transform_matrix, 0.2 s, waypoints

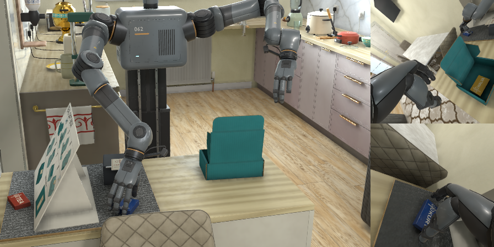R 708 -221 918, -8 -12 -99, 85 -53 -1, 96, tips 16 -10 123, 29 102 125, 6 105 125, -18 104 121. L 543 372 1175, 1 1 -100, -85 52 0, 43, tips 17 -17 124, 26 -77 124, 6 -77 125, -13 -40 67. Base. Camera 2088 -408 1686, -91 25 -34, 26 96 0
right matrix: 0.523 0.849 -0.081 0.708 0.840 -0.529 -0.117 -0.221 -0.142 -0.006 -0.990 0.918; gripper: 0.096; thumb: 0.016 -0.010 0.123; index: 0.029 0.102 0.125; middle: 0.006 0.105 0.125; ring: -0.018 0.104 0.121
left matrix: -0.521 -0.854 0.008 0.543 -0.854 0.521 0.005 0.372 -0.009 -0.004 -1.000 1.175; gripper: 0.043; thumb: 0.017 -0.017 0.124; index: 0.026 -0.077 0.124; middle: 0.006 -0.077 0.125; ring: -0.013 -0.040 0.067
base: 0.000 0.000 0.000

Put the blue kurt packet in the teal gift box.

right matrix: 0.523 0.849 -0.081 0.708 0.840 -0.529 -0.117 -0.222 -0.142 -0.007 -0.990 0.903; index: 0.029 0.104 0.125
left matrix: -0.521 -0.854 0.008 0.543 -0.854 0.521 0.005 0.372 -0.008 -0.004 -1.000 1.175; thumb: 0.017 -0.016 0.124
